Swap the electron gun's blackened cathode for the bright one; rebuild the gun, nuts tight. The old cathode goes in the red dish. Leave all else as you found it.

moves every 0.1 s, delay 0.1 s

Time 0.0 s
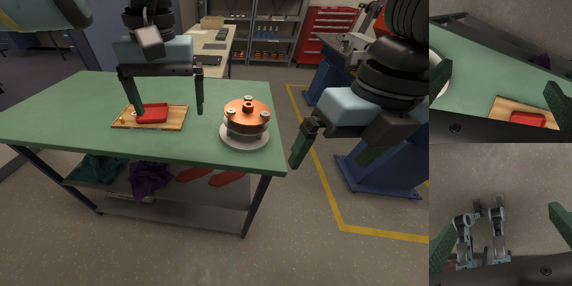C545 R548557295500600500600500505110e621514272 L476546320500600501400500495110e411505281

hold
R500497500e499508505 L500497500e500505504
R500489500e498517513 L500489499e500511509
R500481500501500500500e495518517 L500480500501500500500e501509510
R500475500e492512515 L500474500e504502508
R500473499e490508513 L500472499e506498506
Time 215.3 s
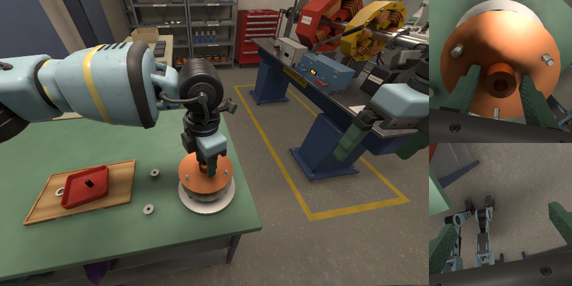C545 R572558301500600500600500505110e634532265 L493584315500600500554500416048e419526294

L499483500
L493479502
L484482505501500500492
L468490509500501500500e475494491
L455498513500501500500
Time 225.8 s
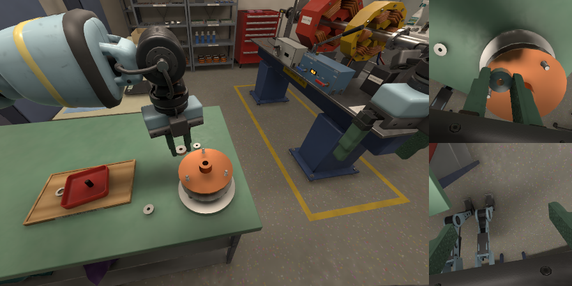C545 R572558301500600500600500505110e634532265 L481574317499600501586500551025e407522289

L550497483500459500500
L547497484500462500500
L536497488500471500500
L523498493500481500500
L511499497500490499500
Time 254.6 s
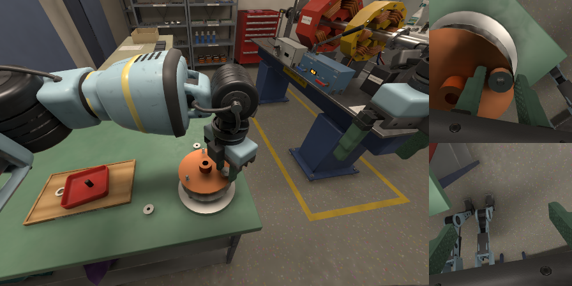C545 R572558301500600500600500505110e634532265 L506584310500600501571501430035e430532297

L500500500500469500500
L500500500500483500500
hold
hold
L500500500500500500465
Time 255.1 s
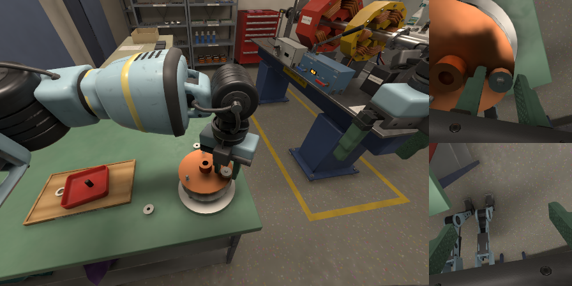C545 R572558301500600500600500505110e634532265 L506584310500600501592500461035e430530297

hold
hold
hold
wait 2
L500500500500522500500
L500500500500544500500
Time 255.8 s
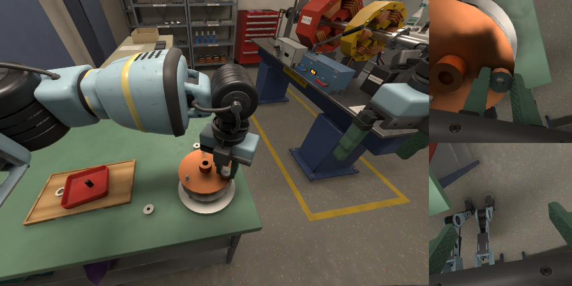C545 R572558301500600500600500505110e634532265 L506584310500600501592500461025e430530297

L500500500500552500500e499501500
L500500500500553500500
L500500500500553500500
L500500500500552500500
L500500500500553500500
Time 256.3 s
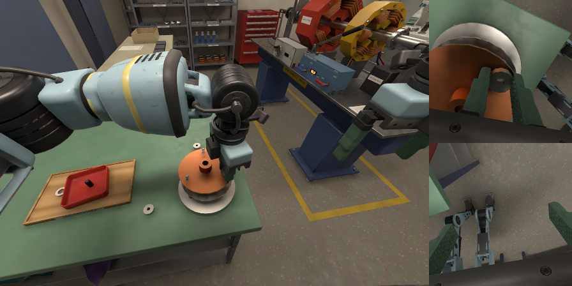C545 R572558301500600500600500505110e634532265 L506585310500600501526501404025e430532297

L500500500500553500500
L500500500500553500500
L500500500500553500500
L500500501500553500500
L500500501500552500500
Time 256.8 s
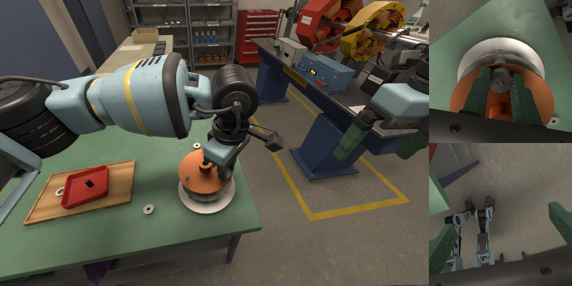C545 R572558301500600500600500505110e634532265 L506585310500600500427500431025e430536298

L500500501500552499500
L500500501500553499500e499500500
L500500501500553500500
L500500501500552499500
L500500501500552499500
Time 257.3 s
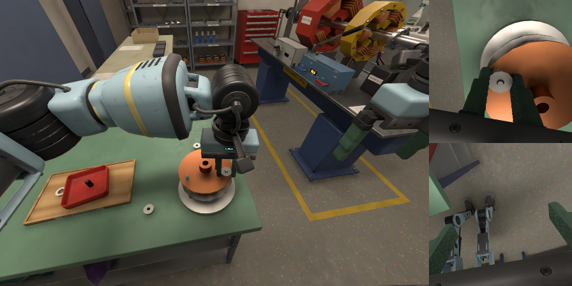C545 R572558301500600500600500505110e634532265 L506585310499600500401499512025e430537298

L500500501501552499500
L500500501501544500500
L500500500500534500500
L500500500500520500500
L500500500500509500500
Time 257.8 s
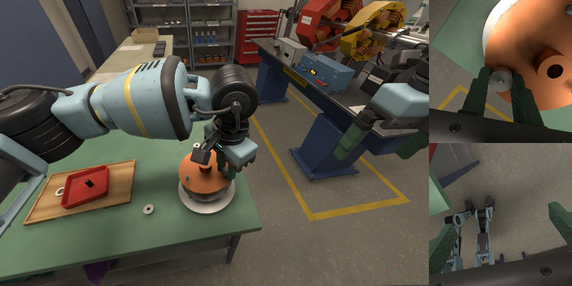C545 R572558301500600500600500505110e634532265 L506585310500600501440499580026e430539298

hold
hold
L500500500500501500514
hold
hold
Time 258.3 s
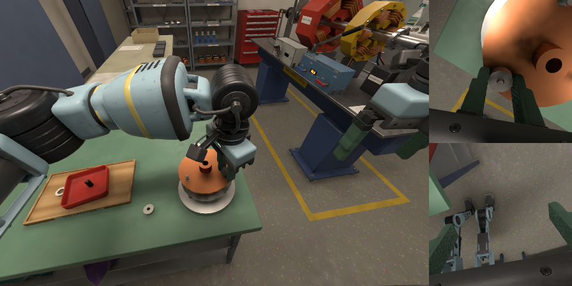C545 R572558301500600500600500505110e634532265 L506585310500600501446499584035e430539298

hold
hold
hold
L500492500500493500500
L498485500500484500500
L492482498500477500500
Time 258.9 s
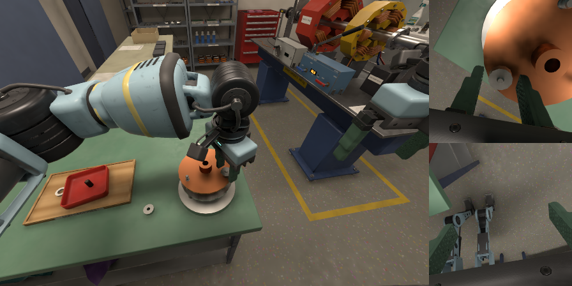C545 R572558301500600500600500505110e634532265 L506581310500600501437499578040e430537298

L482485496500471500500
L467491493500462500500e467490494
L456497490500454500500
L450499488499450500500
L449501488499449500500
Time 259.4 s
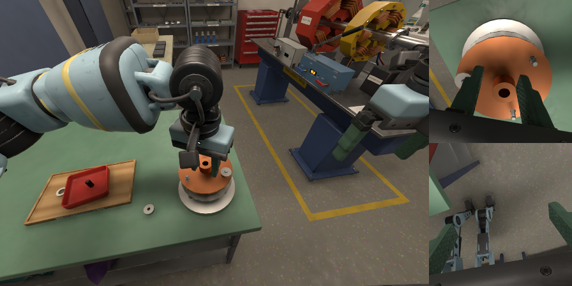C545 R572559302500600500600500505110e634532265 L488578305500600501401500515040e412534294

L449500488499449500500
L449501487499448501500e451496476
L450504488500448501500e454497473
L453511488500448500500e455503470
L463524491500449500500e466509475
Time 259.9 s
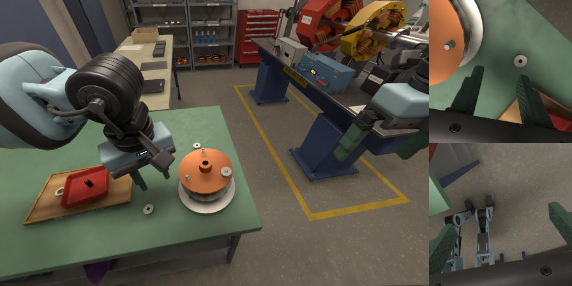C545 R572558301500600500600500505110e634532265 L461579298500600502431501428040e386533279

L475539494499449500500
L488546497499450500500
L496547499499453500500
L500537500500464501500
L500523500500476500500
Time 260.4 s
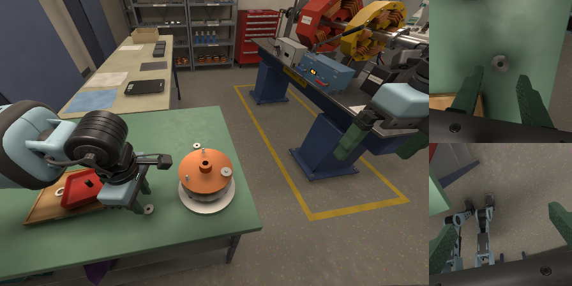C545 R572558301500600500600500505110e634532265 L454601296500600500509500400040e380544275

L500510500500488500500
L500503500
hold
hold
L500506500e500499500
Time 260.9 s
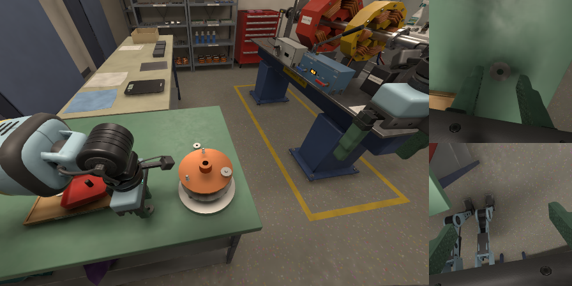C545 R572558301500600500600500505110e634532265 L454604296500600500520500402040e380546275

L500512500
L500515500
L500514500
L500509500
hold
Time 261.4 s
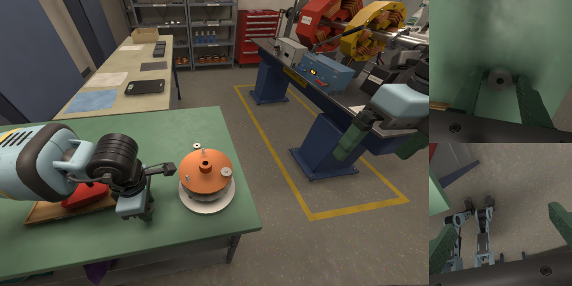C545 R572558301500600500600500505110e634532265 L454611296500600500520500402040e380548275

hold
L500499499500500500460
hold
L500500500
hold
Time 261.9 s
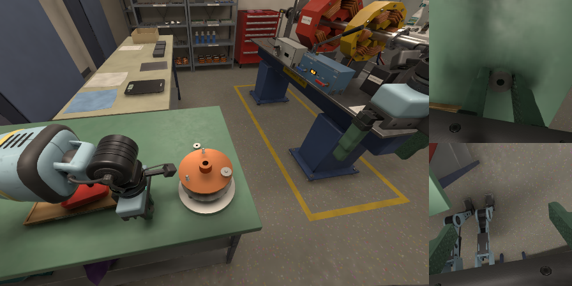C545 R572558301500600500600500505110e634532265 L454611296500600500520500402026e380548275

hold
hold
L500494500500492500500
L500486500500482500500
L500474501501468500500
L500465501500456500500e500482500
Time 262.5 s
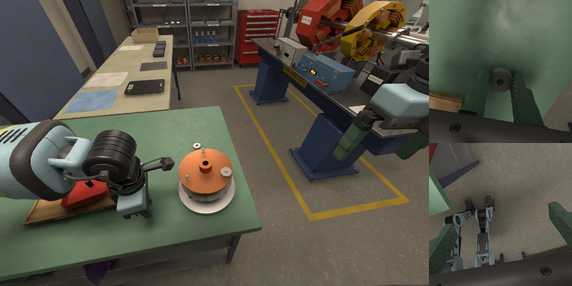C545 R572558301500600500600500505110e634532265 L454607296500600500538500407026e380547275

L500459500500449500500e501477500
L500458500500447500500e500477499
L504459501500447500500e505477502
L509461503499447500500e511476506
L518466507499447500500e519477512
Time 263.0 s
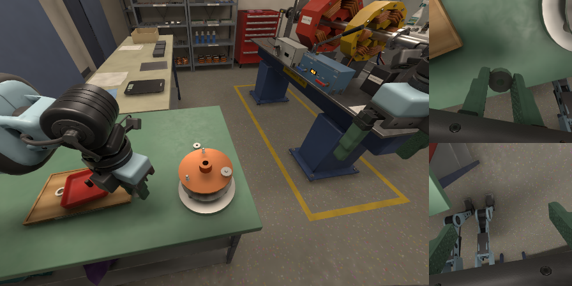C545 R572558301500600500600500505110e634532265 L456582297500600501599500487026e382533276

L527474509499447500500e525477516
L534482510500446500500
L538489511500446500500
L539493512500448500500
L536495512500451500500
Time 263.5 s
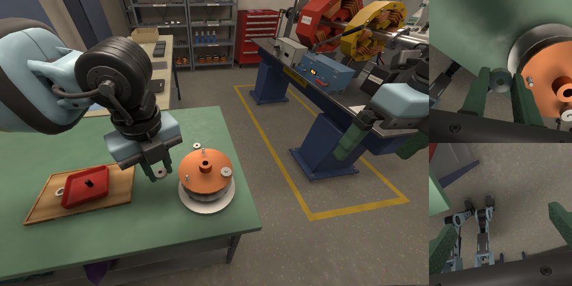C545 R572558301500600500600500505110e634532265 L471574302500600500572500569026e394525284

L527496509500462500500
L518498505500475500500
L509499502501487500500
hold
hold
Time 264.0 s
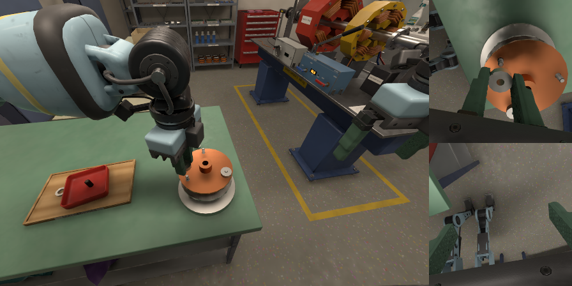C545 R572558301500600500600500505110e634532265 L482572305499600501530499596026e407520289

hold
hold
L500505500499495500500
L499510500499490500500
L499514501500491500500
L500515500500494500500e499501500
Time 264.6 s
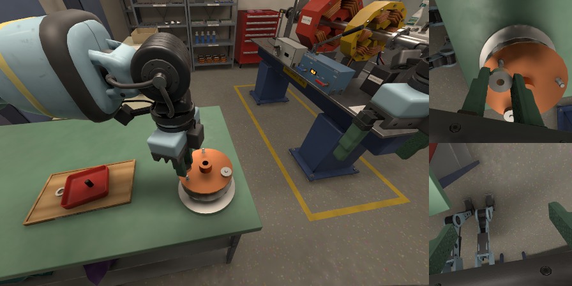C545 R572558301500600500600500505110e634532265 L482574305500600500523500597026e407521289

L500513500500497499500e500501500
L500509500e499505501
L500507500
L500508500
L500508500
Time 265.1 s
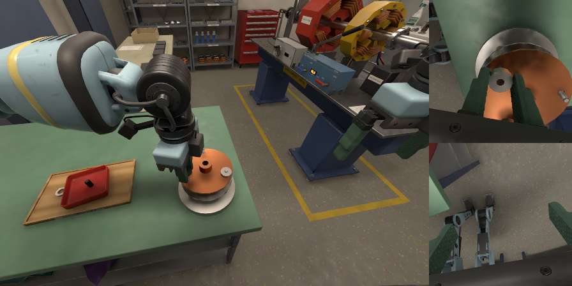C545 R572558301500600500600500505110e634532265 L482580306500600501517499599026e407523289

L500507500
L500505500
hold
hold
L500501500500523500500
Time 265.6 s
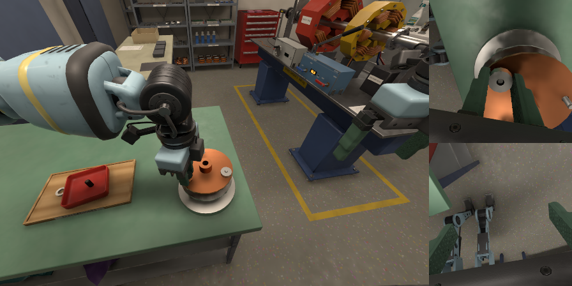C545 R572558301500600500600500505110e634532265 L482583306500600501517499598026e407525290

L500501500500546500500
L500501500500555500500
L500501500500556500500e499505501
L500501500500557500500
L500501500501557500500
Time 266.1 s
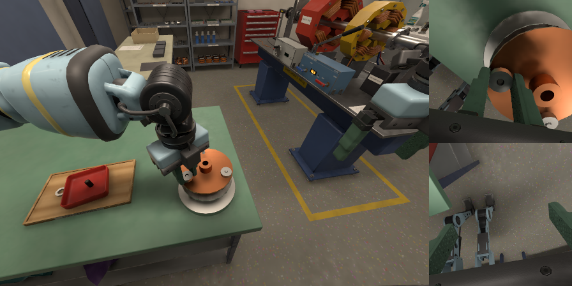C545 R572558301500600500600500505110e634532265 L482583306500600500585500553026e406528291

L500501500501557500500
L500501500500556500500
L500501500500556500500
L500501500500557500500e500505501
L500501500500557500500
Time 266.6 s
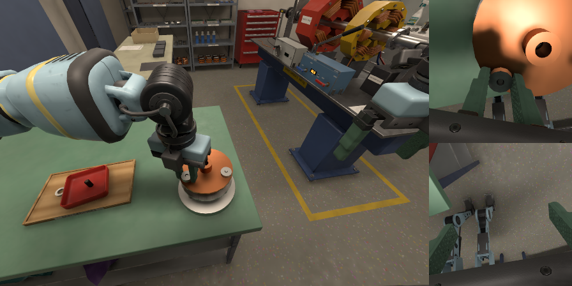C545 R572558301500600500600500505110e634532265 L482583306500600501593501463026e407532291

L499501500500556500500
L499501500500556500500
L499501500500556500500e499504500
L499501500500557500500
L499501500500557500500
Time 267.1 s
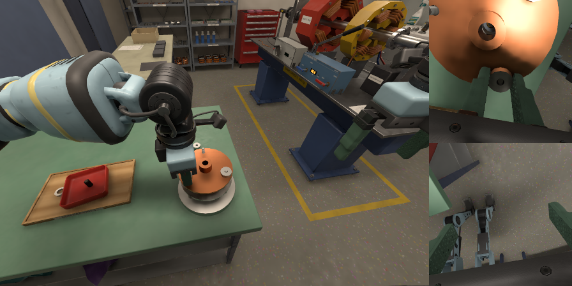C545 R572558301500600500600500505110e634532265 L482583306500600501504501400026e406535292

L500501500500556500500
L500501500500556500500
L500501500500556500500e499502500
L500501500500556500500
L500501500500556500500
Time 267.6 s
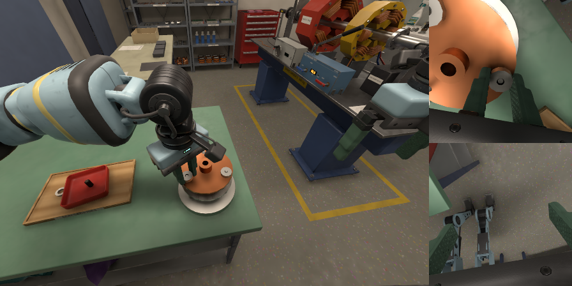C545 R572558301500600500600500505110e634532265 L482583306500600501415500447025e407537292

L500501500500556500500
L500501500500556500500
L500501500500556500500
L500501500500556500500e499502500
L500501500500554500500
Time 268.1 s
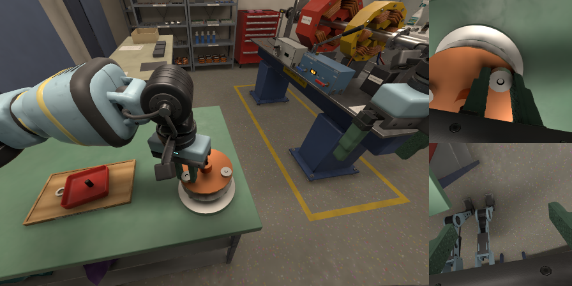C545 R572558301500600500600500505110e634532265 L482584306500600500411499546025e407540292

L500501500500546500500
L500501500500534499510
L500501500500519500500
hold
hold
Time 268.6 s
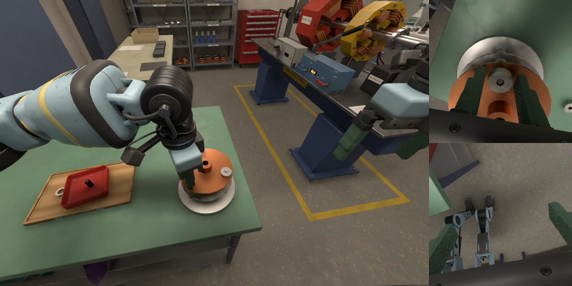C545 R572558301500600500600500505110e634532265 L482584306500600500454500589035e407541293

hold
hold
L500500500500477500500
L500500500500454500500e497495499
L500500500500446500500
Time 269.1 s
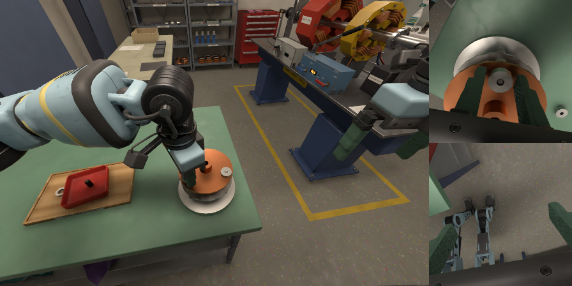C545 R572558301500600500600500505110e634532265 L482584306500600500428499570035e407540292

L500500500500445500500
L500500500500444500500
L500500500500444500500
L500500500500445500500e498494499
L499500500500445500500
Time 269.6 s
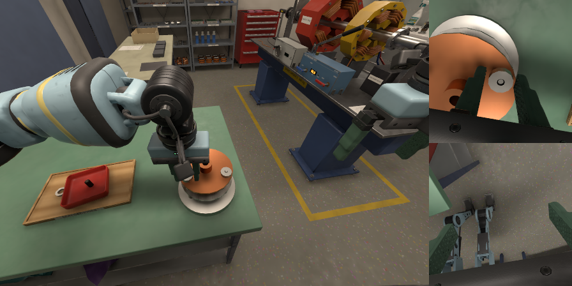C545 R572558301500600500600500505110e634532265 L482584306500600501403500475035e407538292

L500499500500445500500
L500500500500444500500
L500500500500444500500
L500500500500444500500e499493499
L500500500500445500500
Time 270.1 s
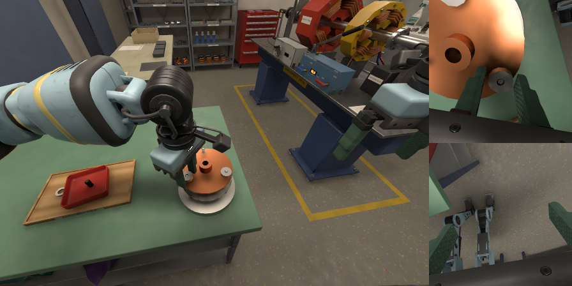C545 R572558301500600500600500505110e634532265 L482584306500600501463500407035e407537292

L500500500500445500500
L500500500500445500500
L500500500500444500500e500493499
L500500500500444500500
L500500500500445500500
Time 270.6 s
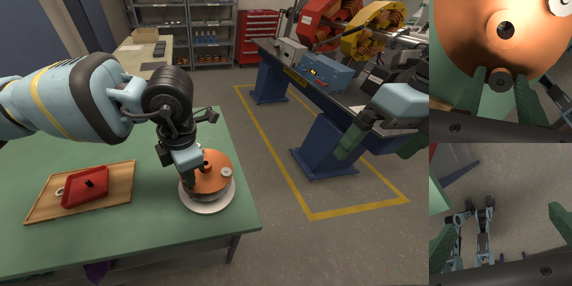C545 R572558301500600500600500505110e634532265 L482584306500600501561501420035e407534292

L500500500500445500500
L500500500500445500500e501493499
L500500500500444500500
L500500500500445500500
L500500500500445500500
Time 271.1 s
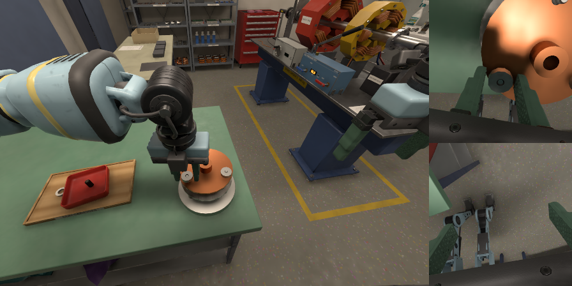C545 R572558301500600500600500505110e634532265 L482584306500600501599500511035e406531291

L500499500500444500500e499491498
L500500500500444500500
L500500500500446500500
L500500500499455500500
L500500500499467500500e501493499
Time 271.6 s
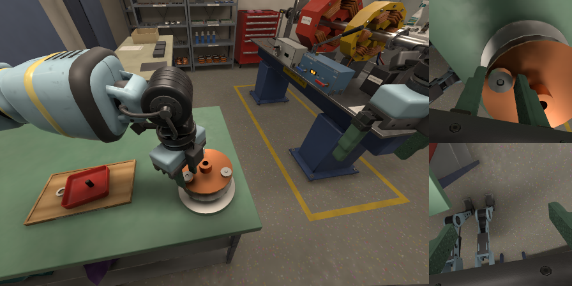C545 R572558302500600500600500505110e634532265 L482584306500600501538499593035e407527290

L500501500500481500500
hold
hold
L500500500500501500465
hold
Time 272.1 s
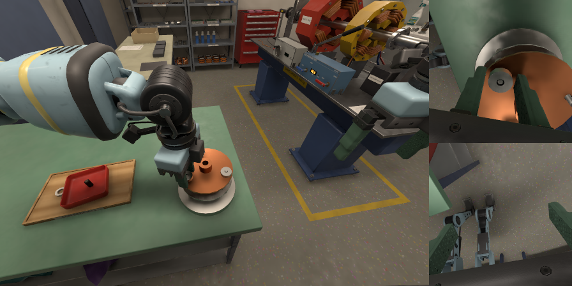C545 R572558301500600500600500505110e634532265 L482583306500600501522499598035e407525290

L500500500500500500500
hold
hold
hold
L500500500500523500500
L500500500500546500500
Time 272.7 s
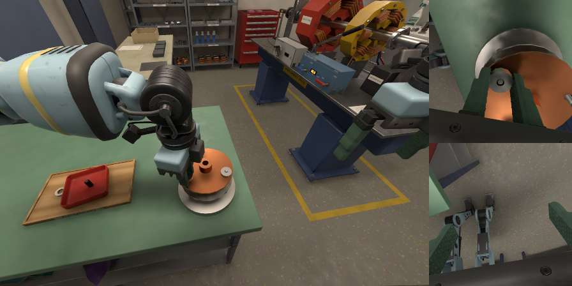C545 R572558301500600500600500505110e634532265 L482583306500600501535499594025e407525290

L500500500500555500500
L500500500500556500500
L500500500500556500500e500505501
L500500500500556500500
L500500500500556500500
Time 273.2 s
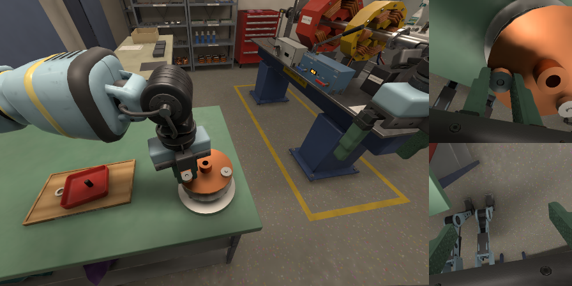C545 R572558301500600500600500505110e634532265 L482584306500600501598500518025e406530291

L500500500500556500500
L500500500500556500500
L500500500500556500500e498503500
L500500500500556499500
L500500500500556499500
